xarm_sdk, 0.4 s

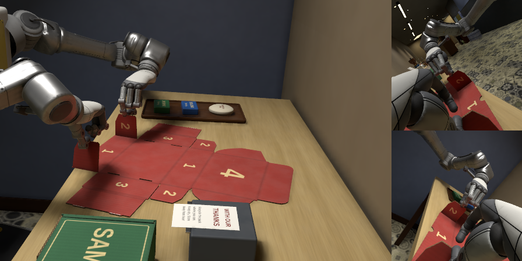R 529 -113 74, -1 35 -94, -1 94 35, 0, tips 19 45 117, 18 73 124, 7 47 80, -11 44 71. L 527 105 73, 0 -34 -94, -1 94 -34, 0, tips 19 -45 117, 18 -73 124, 7 -47 80, -11 -43 72. Base. Camera 1029 -963 473, -25 90 -35, 96 29 6
right.set_servo_cartesian([528.7, -112.7, 73.5, 159.7, -0.2, -179.5])
right.set_gripper_position(0)
right.move_thumb(19.2, 45.2, 117.5)
right.move_index(17.8, 72.6, 123.9)
right.move_middle(6.8, 46.9, 80.2)
right.move_ring(-10.7, 43.5, 71.2)
left.set_servo_cartesian([527.0, 105.0, 73.4, -160.2, 0.0, -179.4])
left.set_gripper_position(0)
left.move_thumb(19.1, -44.5, 117.0)
left.move_index(17.7, -72.7, 123.8)
left.move_middle(6.8, -46.8, 80.4)
left.move_ring(-10.8, -43.3, 71.5)
base.move(0.0, 0.0, 0.0)

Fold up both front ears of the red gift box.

right.set_servo_cartesian([528.0, -71.8, 42.3, 155.2, -0.1, -179.5])
right.set_gripper_position(112)
right.move_thumb(16.3, 29.4, 123.1)
right.move_index(17.3, 72.4, 123.1)
right.move_middle(6.8, 46.9, 80.4)
right.move_ring(-10.7, 43.5, 71.1)
left.set_servo_cartesian([526.5, 64.2, 42.4, -155.1, 0.1, -179.5])
left.set_gripper_position(95)
left.move_thumb(16.3, -31.1, 122.5)
left.move_index(17.7, -72.4, 123.8)
left.move_middle(6.8, -46.9, 80.5)
left.move_ring(-10.8, -42.6, 71.5)
base.move(0.1, -0.1, 0.0)
